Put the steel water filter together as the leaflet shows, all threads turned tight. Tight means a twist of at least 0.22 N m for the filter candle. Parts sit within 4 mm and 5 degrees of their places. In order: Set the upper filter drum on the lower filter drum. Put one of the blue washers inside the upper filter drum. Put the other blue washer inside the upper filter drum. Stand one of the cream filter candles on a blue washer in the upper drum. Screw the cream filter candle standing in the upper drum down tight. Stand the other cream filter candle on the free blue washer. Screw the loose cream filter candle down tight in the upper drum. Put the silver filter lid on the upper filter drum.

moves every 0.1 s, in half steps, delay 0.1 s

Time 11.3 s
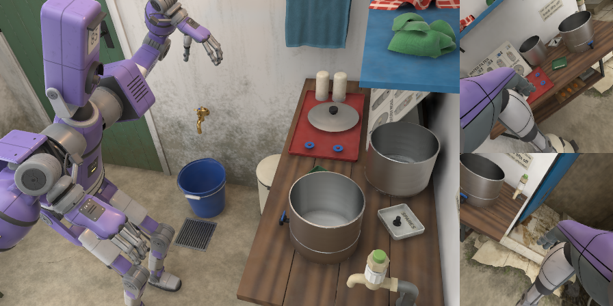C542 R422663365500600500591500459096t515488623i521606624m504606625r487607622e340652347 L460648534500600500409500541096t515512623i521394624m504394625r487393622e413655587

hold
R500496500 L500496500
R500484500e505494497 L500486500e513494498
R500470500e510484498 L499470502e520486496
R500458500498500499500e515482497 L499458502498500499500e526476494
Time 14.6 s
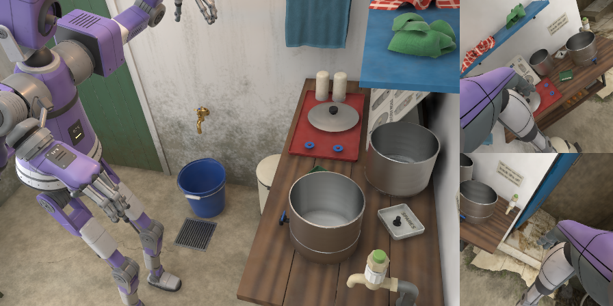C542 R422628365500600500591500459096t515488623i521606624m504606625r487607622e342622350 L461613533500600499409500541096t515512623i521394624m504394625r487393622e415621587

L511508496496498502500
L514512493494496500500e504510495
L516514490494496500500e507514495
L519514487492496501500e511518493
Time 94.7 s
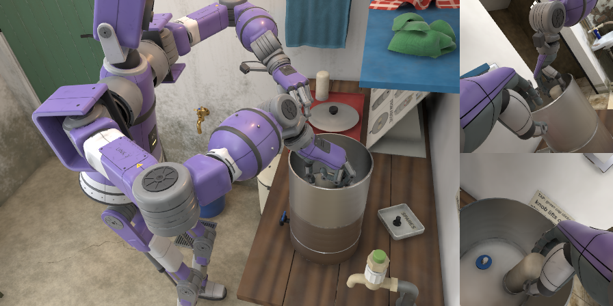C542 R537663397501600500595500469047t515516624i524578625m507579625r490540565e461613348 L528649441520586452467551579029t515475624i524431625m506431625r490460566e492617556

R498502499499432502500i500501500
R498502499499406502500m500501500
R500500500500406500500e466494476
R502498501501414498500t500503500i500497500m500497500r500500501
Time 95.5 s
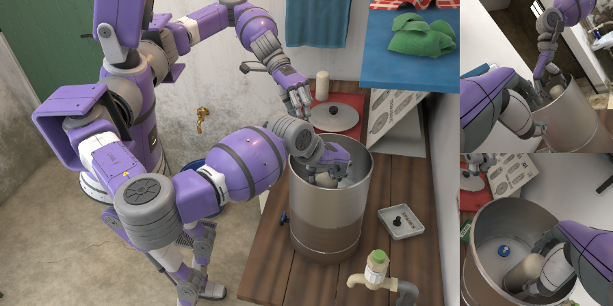C542 R537663397500600500591500542046t516516624i524576625m507578625r490540565e454614343 L527649441520586452467551579029t515475624i524431625m506431625r490460566e492617556

R503500500500590500500t501510499i500495500m500495499r500500499
R501500498500602500500t500498500i500501500m501500500r500500502
R501498498498586499500
R500500500498542499500t500498500i499501500m500501500
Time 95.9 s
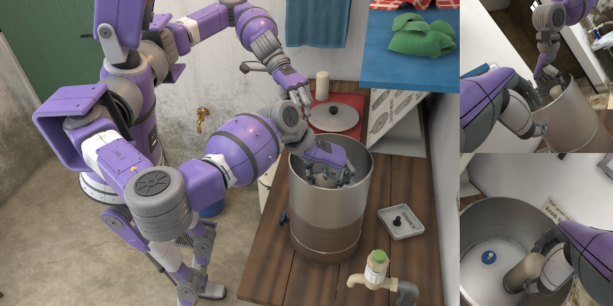C542 R537663397500600500598500482046t516517624i524577625m507579625r490540563e459612347 L527649441520586452467551579029t515475624i524431625m506431625r490460566e492618556

R498500499500486500500t500498500i499501500
R498502499502432501500i500501500
R497500500502404501500m500501500
R500500500501404498500e464502474
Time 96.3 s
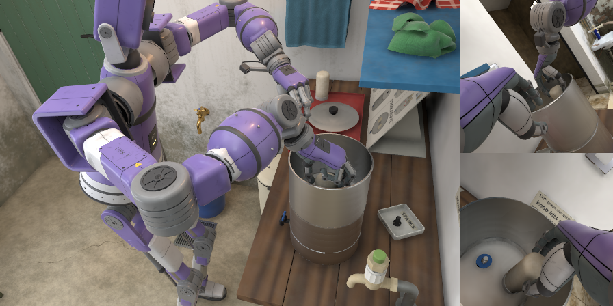C542 R537663397500600500599500486050t515515624i523579625m507580625r490540565e459613346 L528649441520586452467551579029t515475624i524431625m506431625r490460566e492618556

R502498501501414498500t500503500m500497500r500500501
R502496501501448498500t500504500i500498500m499498500
R500500500501488498500t500515498i499493499m499494499r500500499
R500500500500534500500t501526495i499488499m499489498r500500497
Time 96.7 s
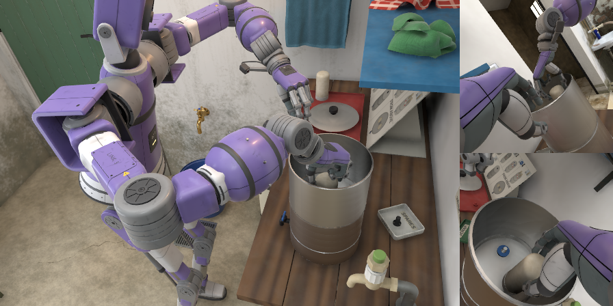C542 R537663397500600500590500543048t516515624i524579625m506579625r490540566e454614343 L528649441520586452467551579029t515475624i524431625m506431625r490460566e492618556

R500500500500568500500t501527494i499488498m500488497e512502508
R502500501500588500500t501520496i499490499m500490498r500500497
R503500500500604500500t501514498i499493499m500493499r500500497
R501500498500586500500t501507499i500496499m500496499r500500499
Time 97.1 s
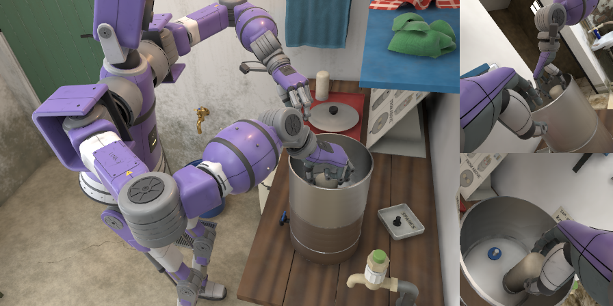C542 R536663397500600500600500502044t515519624i524577625m506579625r490540563e457614345 L527649441520586453467551579029t515475624i524431625m506431625r490460566e492618556

R500500500501544498500t500501500i500499500m500499500r500500502
R498500499500488500500t500499500i500501500m500501500
R498500499499432502500t500499500i500502500m500502500
R500500500500404500500t500499500i500502500m500502500
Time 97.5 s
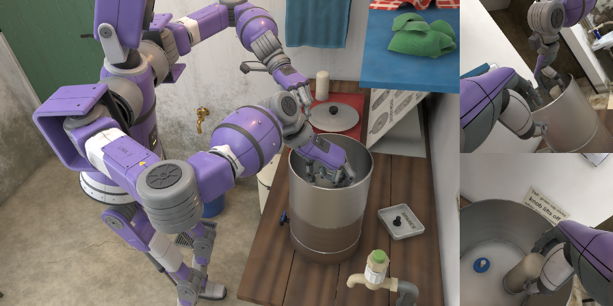C542 R537663397500600500595500470047t516517624i524578625m506580625r490540563e461613348 L528649441520586452467551579029t515475624i524431625m506431625r490460566e492618556

R500500500501404498500e464496474
R500498500501416498500t499501500i500497500m500497500r500500503
R503498500501448498500t500505500i499497500m500498500
R503500500503486500500t501516497i499493499m500493498r500500499
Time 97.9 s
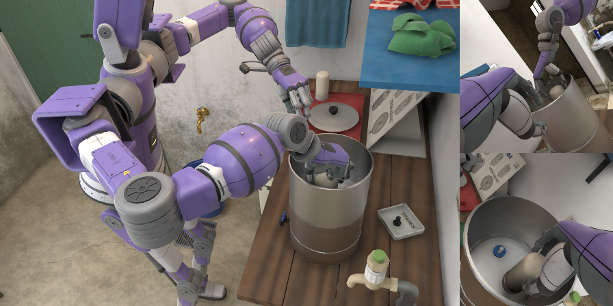C542 R536663397500600499593500536049t516516624i524579625m506581625r490540564e454613343 L527649441520586452467551579029t515475624i524431625m506431625r490460566e492618556

R500500500502532501500t501526494i499489498m500490497r500500497
R500500500500570500500e511498509
R502500501500592500500t500511498i499495499m500495499r500500501
R502500501500602500500t501498500i499500500m500499500r500500502
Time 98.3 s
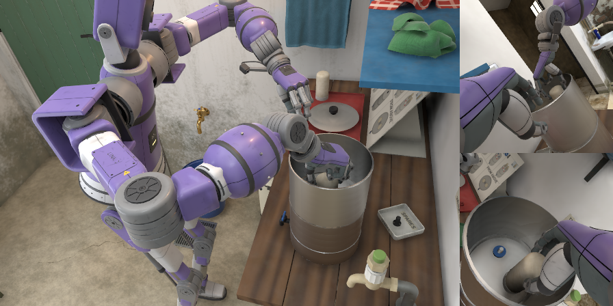C542 R537663397500600500598500519044t515519624i524577625m506579625r490540563e455613344 L527649441520586452467551579029t515475624i524431625m506431625r490460566e492617556

R500498500498584499500m500499500
R500498500498544499500m500499500
hold
Rt500501500
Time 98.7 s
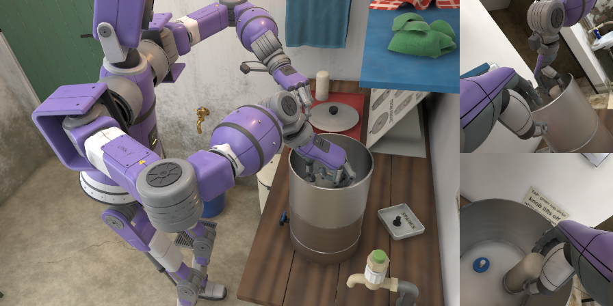C542 R537663397501600500593499464047t516516624i524578625m506580625r490540565e462612349 L528649441520586452467551579029t515475624i524431625m506431625r490460566e492617556

R498500499
Rt500498500i500501500m500501500
hold
R498500499502476501500i500501500m499502500
R498500499502432501500m500501500
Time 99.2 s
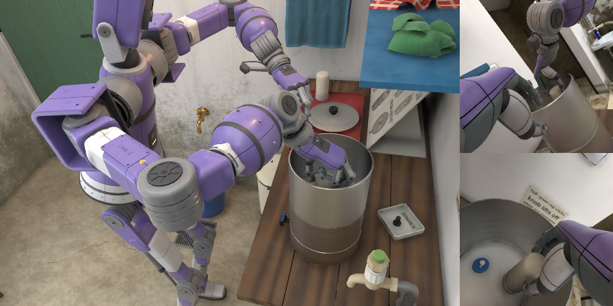C542 R537663397500600500593500464050t516515624i524579625m506581625r490540565e462612350 L528649441520586452467551579029t515475624i524431625m506431625r490460566e492617556

R500500500500406500500m500499500
R500500500501404498500m500498500e465500473
R500500500501412498500t499503500i500498500r500500501
R502498501501448498500t499501500i500499500m501500500
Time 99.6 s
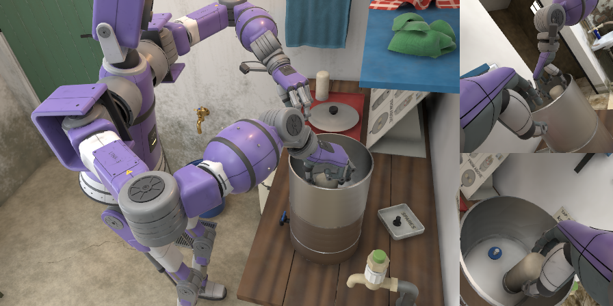C542 R536663397499600500598501521050t516515624i524579625m506581625r490540565e455613344 L527649441520586452467551579029t515475624i524431625m506431625r490460566e492617556

R502496501501488498500t500510499i500495500m500496500r500500499
R500500500500532500500t501521496i499490499m500491498r500500497
R500502500500568500500t502531493i499486498m499486497e511504509
R502500501500592500500t499498500i500501500m500499500r500500502
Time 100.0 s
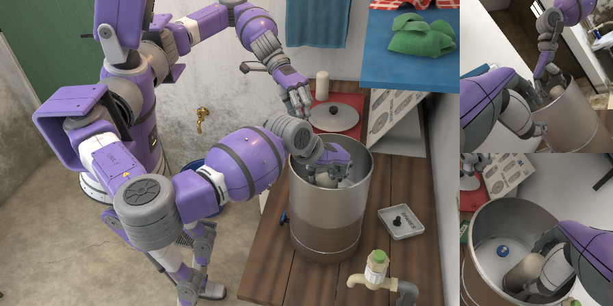C542 R536663397500600500594500534045t515518624i524577625m506579625r490540564e454613343 L527649441520586452467551579029t515475624i524431625m506431625r490460566e492618556

R503500500500602500500i500502500
R501500498500584500500t499493500i500504500m500502500
R500500500500542500500i499504500
R497500500500488500500t500497500i500502500m500501500
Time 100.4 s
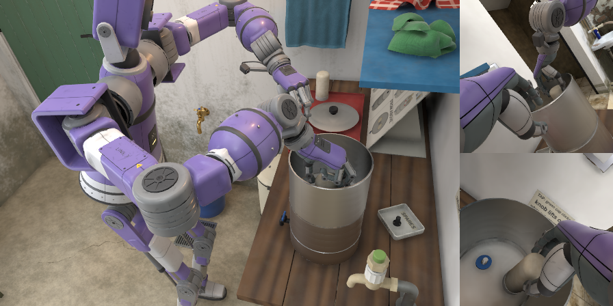C542 R537663397500600500595500469049t515515624i524579625m506580625r490540566e461613349 L528649441520586453467551579029t515475624i524431625m506431625r490460566e492617556

R497502500500432500500t501500500
R498502499500406500500t501501500i500499500
R501500498500404500500e467494474
R502498501501414498500t500503500i500497500
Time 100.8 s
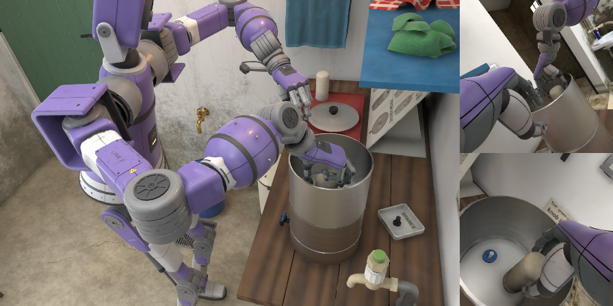C542 R536664397500600500600500504053t515512624i524581625m506581625r490540566e456614345 L527649441520586452467551579029t515475624i524431625m506431625r490460566e492617556

R502496501501448498500t500505500i500498500m500498500
R501496498501486498500t501518497i499492499m500491498r500500498e496494499
R500500500500532500500t502531492i499485497m500484496r500500497
R502500501500570500500t502533491i499484497m500484496r500500497e512502508
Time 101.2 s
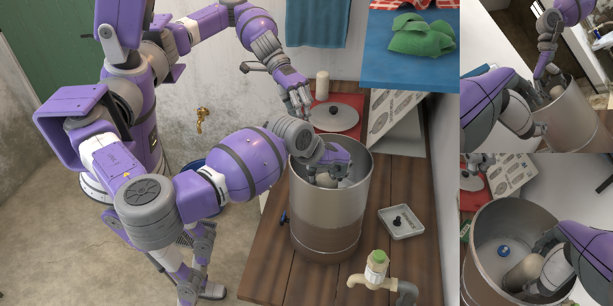C542 R537663397500600500591500542046t515517624i523577625m506578625r490540565e454613343 L528649441520586452467551579029t515475624i524431625m506431625r490460566e492618556

R502500501500590500500t502523495i499490498m499489497r500500497
R500500500500602500500t502514498i499495500m499493499r500500497
R500500500500586500500t501507499i499497500m500496499r500500499
R500500500500544500500t499500500i500499500m501499500r500500502
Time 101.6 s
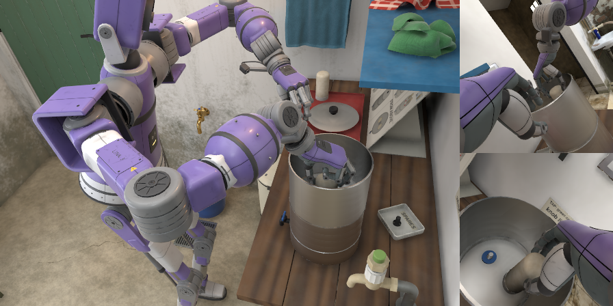C542 R537663397500600500599500483044t515518624i524577625m506578625r490540561e459613347 L528649441520586453467551579029t515475624i524431625m506431625r490460566e492618556

R498500499500488500500t500499500i500500499m501500500
R498500499500434500500t500499500i500501500m500501500
R498500499500406500500t500499500i500502500m500502500
R498500499500404500500t499499500e466502476
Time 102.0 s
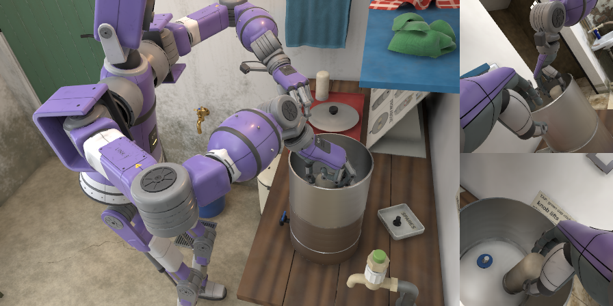C542 R537663397500600500599500486048t515516624i524578625m507580625r490540563e459613346 L528649441520586452467551579029t515475624i524431625m506431625r490460566e492618556

R500498500501414498500t500501500i500497500r500500503
R503496500501448498500t501510499i499495500m500495499r500500502
R503500500501486498500t502521496i499490499m499490498r500500499
R500500500500532500500t502530493i499487498m499486497r500500497
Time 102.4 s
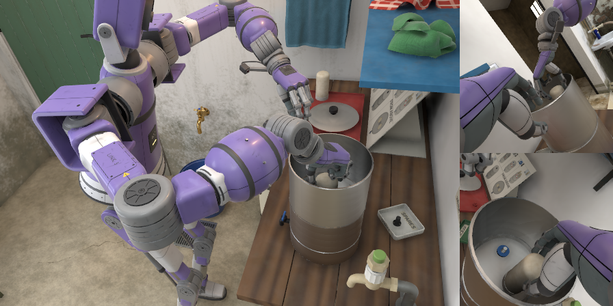C542 R537663397500600500591500542047t516516624i524577625m507580625r490540565e454614343 L528649441520586452467551579029t515475624i524431625m506431625r490460566e492618556

R500502500500568500500t501526494i499489498m500489498r500500497e510502506
R500502500500590500500t500512498i499494499m500494499r500500499
R500502500500602500500t500499500i499500500m500499500r500500502
R500500500500586500500t500498500m500499500
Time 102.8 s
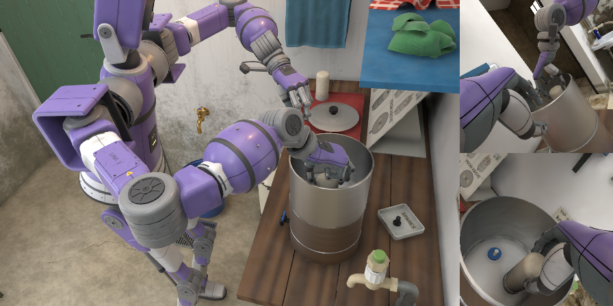C542 R537663397500600500600500502044t516519624i524577625m507579625r490540562e457614344 L527649441520586453467551579029t515475624i524431625m506431625r490460566e492618556

R500500500500542500500t500498500i499500500m500500499
R498500499500488500500t500498500i500501500m500501500
R497500497499432502500m500501500
R498500499500406500500i500501500
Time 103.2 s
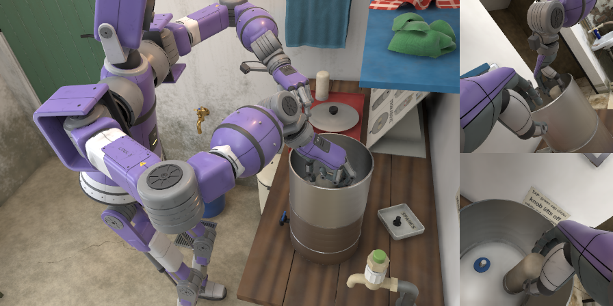C542 R537663397500600500595500470048t516516624i524579625m506581625r490540564e461613348 L528649441520586452467551579029t515475624i524431625m506431625r490460566e492618556

R500500500501402498500e464496474
R502498501501414498500t499502500m500498500r500500502
R502496501501448498500t500503500i500498500m500499500
R500500500501486498500t500514498i500493499m500494499r500500499
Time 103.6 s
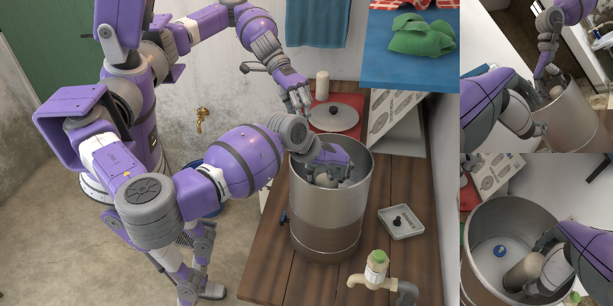C542 R537663397500600499593500536049t515516624i524580625m506581625r490540565e454613343 L527649441520586452467551579029t515475624i524431625m506431625r490460566e492618556

R500500500500534500500t501526494i499487498m500489497r500500497
R500500500500570500500t502530492i499487498m499486497e511498509
R502500501500592500500t501514498i499494500m500493499r500500499
R503500500500602500500t501498500i499500500m500500501r500500502
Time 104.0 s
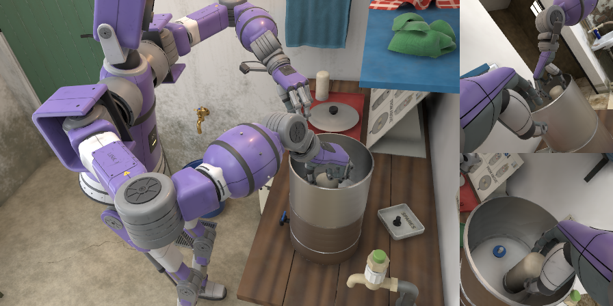C542 R536663397500600500598500519044t515520624i524577625m506580625r490540563e455614343 L527649441520586452467551579029t515475624i524431625m506431625r490460566e492617556

R501500498500584500500t500498500m501500500
R500500500500542500500t500498500i500501500m500501500
R498500499t500498500i500501500
hold
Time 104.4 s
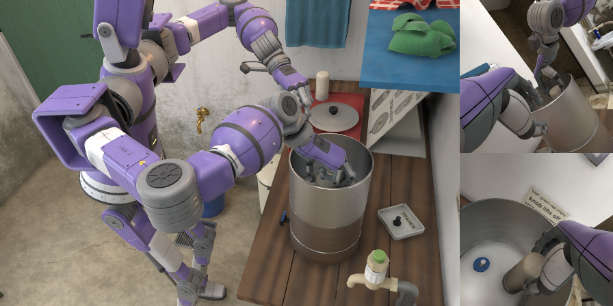C542 R537663397500600500593500464048t515517624i524579625m507581625r490540565e462613349 L528649441520586452467551579029t515475624i524431625m506431625r490460566e492617556

R498500499500500500500
hold
hold
R500500500500454500500
R500500500500410500500
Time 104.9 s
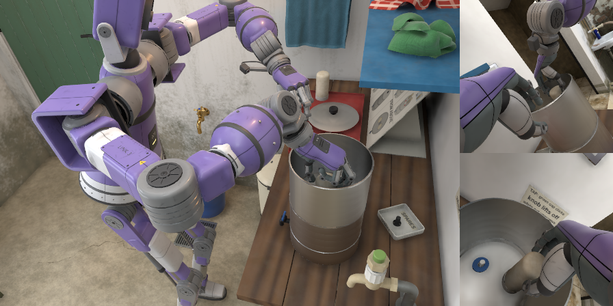C542 R537663397500600500593500464050t516516624i524580625m507581625r490540565e462613349 L528649441520586452467551579029t515475624i524431625m506431625r490460566e492617556

R498500499501400498500e458502466
R500500500501406498500t500499500e472492481
R502498501501428498500t499502500m500495500r500500501
R503494500501468498500t500501500m500499500
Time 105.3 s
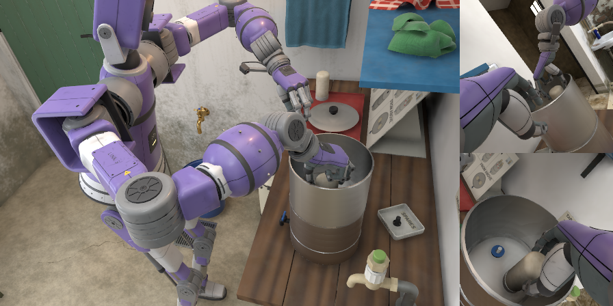C542 R536664397500600499595501530050t516515624i524580625m507582625r490540565e454613343 L527649441520586453467551579029t515475624i524431625m506431625r490460566e492618556

R500504500502512501500t500507500i500497500m500498500r500500499
R500500500500554500500t501514498i499493500m500495499r500500497e507500504
R499500502500580500500t501519496i499491499m499492498
R500500503500596500500t502513498i499494500m499494499r500500497
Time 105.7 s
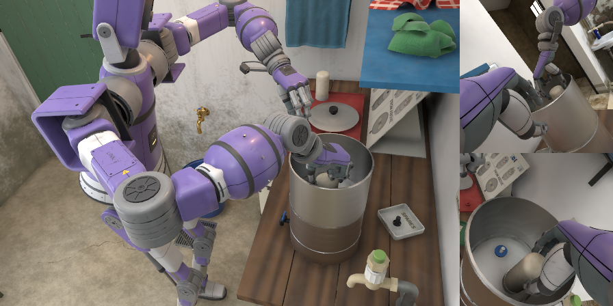C542 R537663397500600500596500526046t515518624i524578625m507580625r490540564e454613343 L527649441520586452467551579029t515475624i524431625m506431625r490460566e492617556

R502500501500600500500t501507499i500496499m500496499
R500500500498566499500t500502500i500498500m501499500r500500501
R500500500498516499500t500499500i500501500m501500500
R498500499500458500500t500499500m500501500
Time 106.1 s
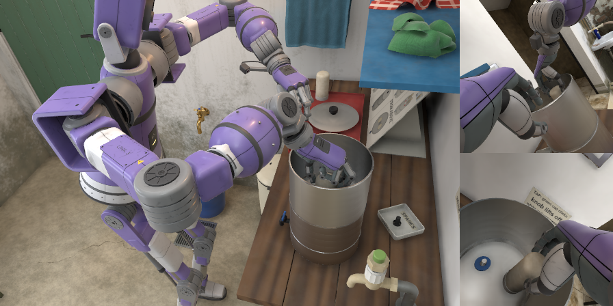C542 R537663397500600500594500466046t514519624i524579625m506580625r490540562e462611349 L528649441520586452467551579029t515475624i524431625m506431625r490460566e492618556

R498500499499416502500t500498500i500502500m500502500
R498500499500402500500
R500500500501406498500t500499500e470506480
R503498500501428498500t501501500i500495500m500495500r500500503
